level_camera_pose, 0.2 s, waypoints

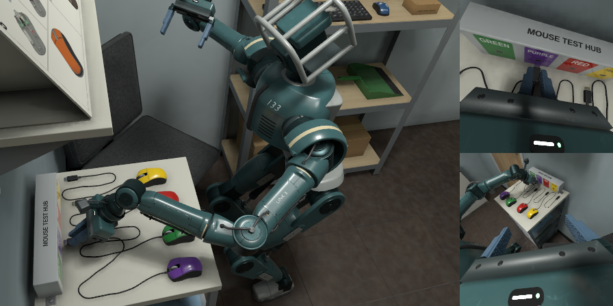R -65 712 1149, -32 57 -76, -93 -6 35, 110. L -295 1009 634, -69 69 -19, -27 0 96, 15. Base. Camera 1051, 8 72 69, 99 -10 0
R484678537468557424407494535110 L426752408431569481473500596015 B500500500

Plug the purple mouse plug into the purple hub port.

L426752408430569481474500596000
